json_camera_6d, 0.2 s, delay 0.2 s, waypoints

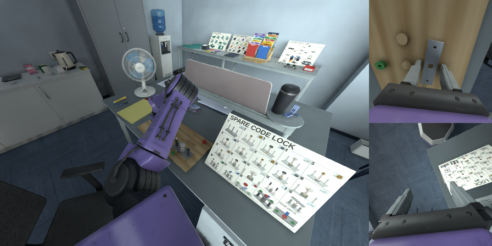R 433 117 118, 0 74 67, -56 -55 62, 94. L -160 37 858, 0 75 67, -81 39 -44, 48. Base. Head 56 42. Camera 627, 0 -74 -67
{"right": {"position": [0.433, 0.117, 0.118], "rotation": [-0.830, 0.374, -0.414, -0.558, -0.554, 0.618], "gripper": 0.094}, "left": {"position": [-0.160, 0.037, 0.858], "rotation": [0.591, 0.538, -0.602, -0.807, 0.394, -0.440], "gripper": 0.048}, "base": [0.000, 0.000, 0.000], "head": [0.978, 0.731]}

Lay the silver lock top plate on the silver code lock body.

{"right": {"position": [0.433, 0.118, 0.117], "rotation": [-0.830, 0.374, -0.415, -0.558, -0.554, 0.617], "gripper": 0.094}, "left": {"position": [-0.160, 0.040, 0.860], "rotation": [0.582, 0.543, -0.605, -0.813, 0.390, -0.432], "gripper": 0.048}, "base": [0.000, 0.000, -0.001], "head": [0.972, 0.730]}
